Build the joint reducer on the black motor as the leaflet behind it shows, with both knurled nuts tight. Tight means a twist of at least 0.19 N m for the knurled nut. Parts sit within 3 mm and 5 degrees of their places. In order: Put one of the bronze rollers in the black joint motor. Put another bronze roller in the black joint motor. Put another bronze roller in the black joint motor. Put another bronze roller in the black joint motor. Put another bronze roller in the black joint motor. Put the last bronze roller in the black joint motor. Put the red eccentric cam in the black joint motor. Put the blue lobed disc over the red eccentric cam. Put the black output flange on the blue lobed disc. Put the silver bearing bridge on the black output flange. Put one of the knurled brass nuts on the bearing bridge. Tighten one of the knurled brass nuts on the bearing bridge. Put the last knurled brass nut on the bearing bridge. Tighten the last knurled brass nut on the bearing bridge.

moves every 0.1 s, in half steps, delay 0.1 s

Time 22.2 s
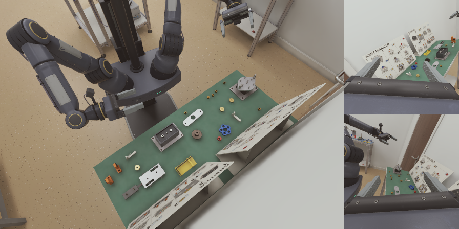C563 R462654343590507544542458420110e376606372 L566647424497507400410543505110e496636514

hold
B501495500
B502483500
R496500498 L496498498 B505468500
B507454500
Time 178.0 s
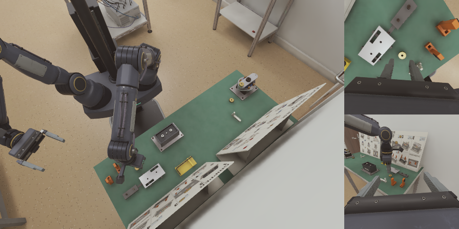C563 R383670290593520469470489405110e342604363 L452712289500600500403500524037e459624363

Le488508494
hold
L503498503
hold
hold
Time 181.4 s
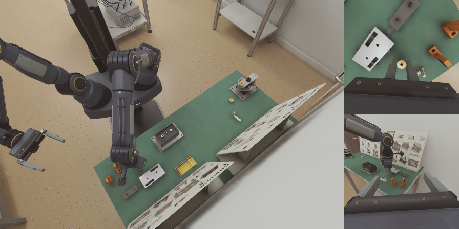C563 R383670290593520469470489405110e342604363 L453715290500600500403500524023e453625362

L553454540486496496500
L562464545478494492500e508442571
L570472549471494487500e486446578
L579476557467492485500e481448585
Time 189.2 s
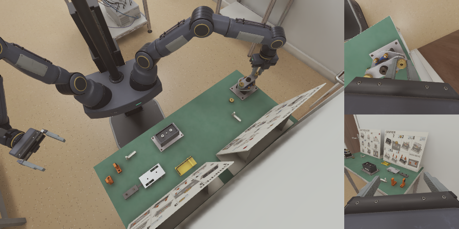C563 R384670290593520469471489405110e342604363 L601701407500600500600500501023e524628415

L499498498500612500500
L499498498498614501500
L499498498498612501500
L499498498500612500500
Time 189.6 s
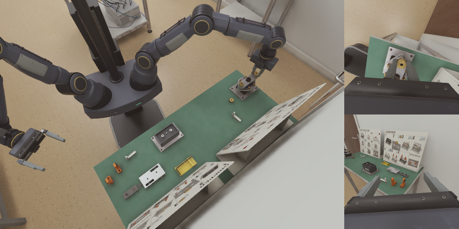C563 R384670290593520469471489405110e342604363 L601701407500600500571500430023e525628418

L499498498500604500500
L499496498500566500500
L499496498500526500500
hold
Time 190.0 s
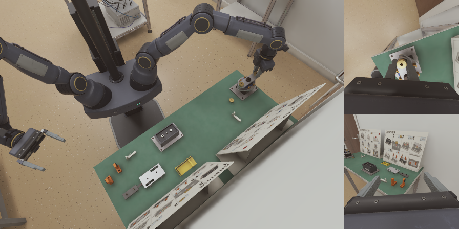C563 R384670290593520469471489405110e342604363 L601701407500600500520500402023e525628421

hold
L499498498499500498512
hold
hold
hold
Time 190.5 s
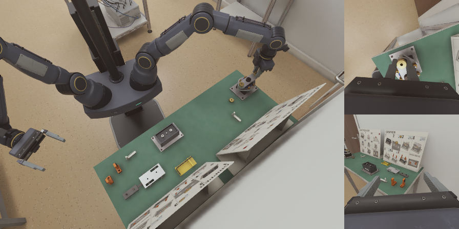C563 R384670290593520469470489405110e342604363 L601701407500600500519500402023e525628421

hold
hold
L497496503500492500500
L497496503500456500500
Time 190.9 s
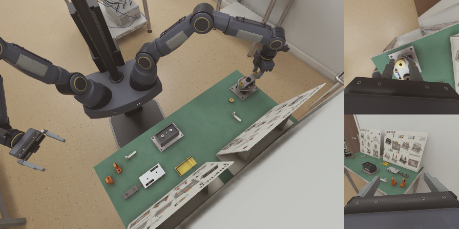C563 R384670290593520469470489405110e342604363 L601701406500600500519500402035e525628421

L498498501500414500500
L498498501500392500500e500500477
L498498501498386501500
L498498501500388500500
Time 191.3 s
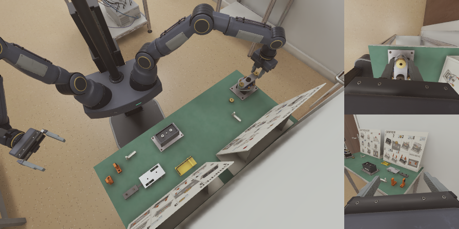C563 R384670290593520469470489405110e342604363 L601701407500600500565500424035e525628419

L498498501500388500500
L498498501500386500500
L498498501500386500500
L498498501500386500500
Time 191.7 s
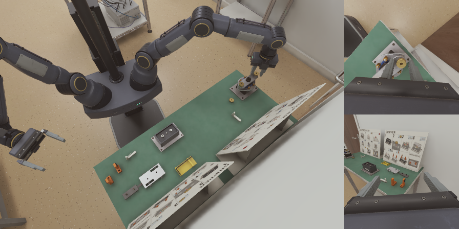C563 R384670290593520469470489405110e342604363 L601701406500600500600500493035e524628415

L497498500500386500500
L497498503500388500500
L498498501500390500500
L498498501500386500500
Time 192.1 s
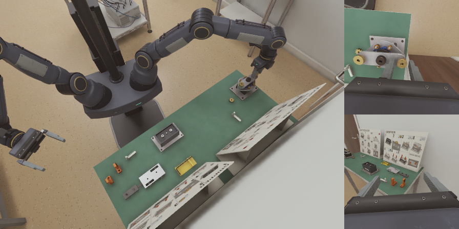C563 R384670290593520469470489405110e342604363 L601701406500600500574500568035e524628412

L498500501500388500500
L498498501500386500500
L498498501500386500500
L498498501500386500500e500504477
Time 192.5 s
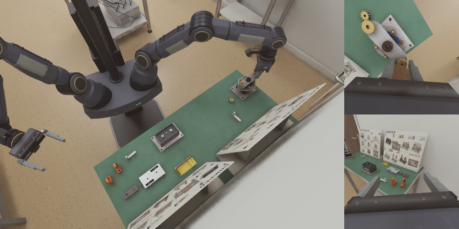C563 R384670290593520469470489405110e342604363 L601701407500600500502500600035e524629409

L498498501500386500500
L497498500500388500500
L498498501500386500500
L498498501499386498500
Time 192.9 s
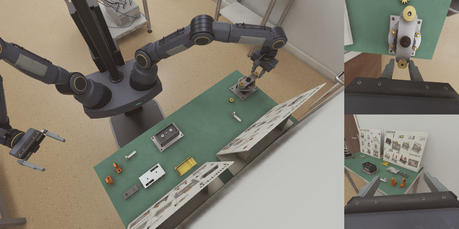C563 R384670290593520469470489405110e342604363 L601701406500600500429500570035e524629405

L498498501499386498500
L497498503500388500500
L497500503500390500500
L498498501500388500500e501514476
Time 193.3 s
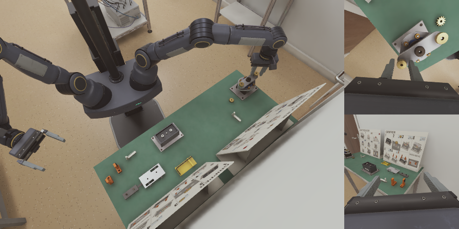C563 R384670290593520469470489405110e342604363 L601701406500600500400500496035e523631402

L498498501500388500500
L498498501500388500500
L498498501500390500500
L498500501500390500500
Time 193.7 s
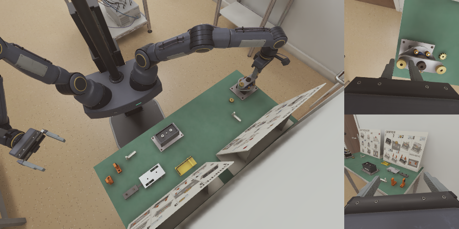C563 R384670290593520469470489405110e342604363 L601700407500600500434500424035e524633397

L498498501500394500500
L498498501500434500500
L498498501500474500500
hold
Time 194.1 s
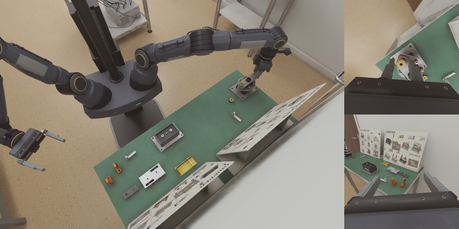C563 R384670290593520469470489405110e342604363 L601701407500600500496500400035e524635395

L498498501500500500465
hold
hold
hold
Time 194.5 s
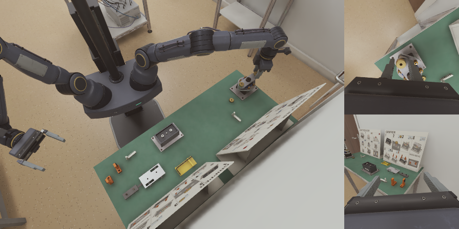C563 R384670290593520469470489405110e342604363 L601701406500600500498500400031e524635395

hold
hold
L499498498499508498500
L499498498499546498500
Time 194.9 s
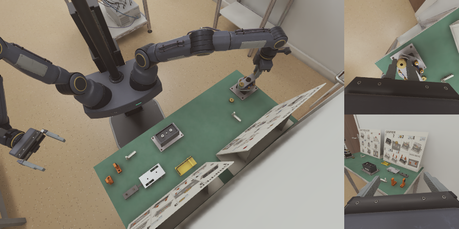C563 R384670290593520469471489405110e342604363 L601701407500600500498500400023e524635395

L499498498500586500500
L499498498500608500500
L499498498499614498500
L499498498497614500500e500492513
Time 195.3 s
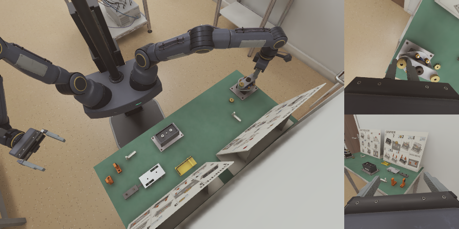C563 R384670290593520469471489405110e342604363 L601701407500600501442500419023e524633397

L499498498498614501500
L499498498500614500500
L499498498497614500500
L499498498497616500500
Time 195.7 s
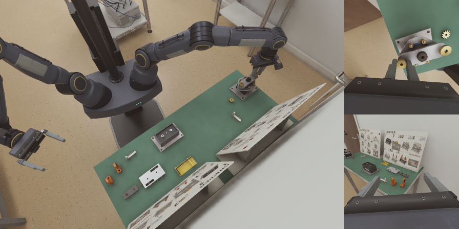C563 R384670290593520469471489405110e342604363 L601701407500600501401500485023e524632400

L499498498498616501500
L499498498498614501500
L499498498500616500500
L499498498499614498500
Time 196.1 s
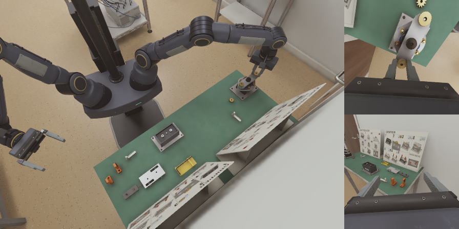C563 R384670290593520469471489405110e342604363 L601701407500600500422500562023e524630404

L499498498498614501500
L499498498498616501500
L499498498498616501500
L499498498499614498500
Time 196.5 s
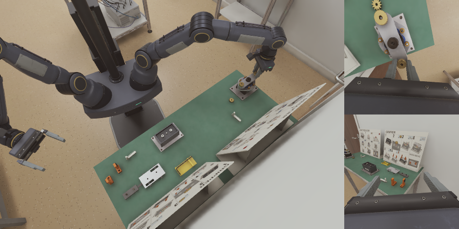C563 R384670290593520469471489405110e342604363 L601701407500600501491499600023e524629408

L499498498497614500500
L499498498498616501500e502500512
L499498498500616500500
L499496498499616498500
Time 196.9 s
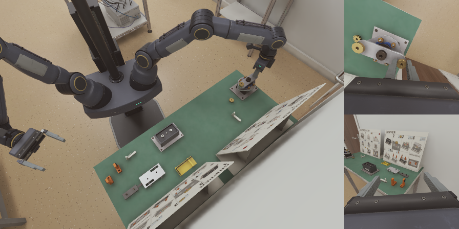C563 R384670290593520469471489405110e342604363 L601701407499600501566500575023e524628411

L500496497497614500500
L499496498497616500500
L499496498497614500500
L499496498500614500500
